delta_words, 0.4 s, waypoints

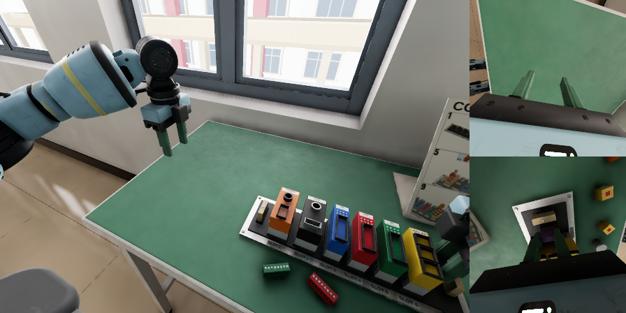R 372 373 171, 0 100 0, -43 0 -91, 25. L -153 290 435, 0 100 1, 43 -1 90, 53. Base. Camera 437, 0 60 80, 100 0 0

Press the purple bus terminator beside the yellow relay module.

R right 1 down 7 tipaway 0 close 25 L right 0
